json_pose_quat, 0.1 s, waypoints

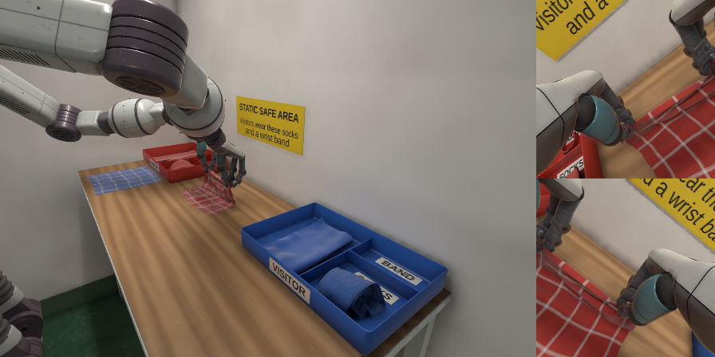R 738 -96 86, -5 0 -100, 99 10 -5, 0, tips 21 47 153, 30 63 155, 5 62 154. L 742 88 88, -5 1 -100, -99 12 5, 0, tips 21 -48 154, 32 -63 155, 5 -62 154. Base. Camera 262 -967 477, 56 75 -36, 80 -59 1
{"right": {"position": [0.738, -0.096, 0.086], "rotation": [0.020, -0.670, -0.742, 0.017], "gripper": 0.000, "thumb": [0.021, 0.047, 0.153], "index": [0.030, 0.063, 0.155], "middle": [0.005, 0.062, 0.154]}, "left": {"position": [0.742, 0.088, 0.088], "rotation": [0.014, 0.662, -0.749, -0.021], "gripper": 0.000, "thumb": [0.021, -0.048, 0.154], "index": [0.032, -0.063, 0.155], "middle": [0.005, -0.062, 0.154]}, "base": [0.000, 0.000, 0.000]}

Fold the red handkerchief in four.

{"right": {"position": [0.746, -0.091, 0.076], "rotation": [0.004, -0.668, -0.744, 0.005], "thumb": [0.025, 0.080, 0.140], "index": [0.028, 0.039, 0.144], "middle": [0.007, 0.052, 0.149]}, "left": {"position": [0.750, 0.092, 0.078], "rotation": [0.000, 0.661, -0.750, 0.001], "thumb": [0.025, -0.082, 0.139], "index": [0.028, -0.041, 0.145], "middle": [0.007, -0.051, 0.148]}}
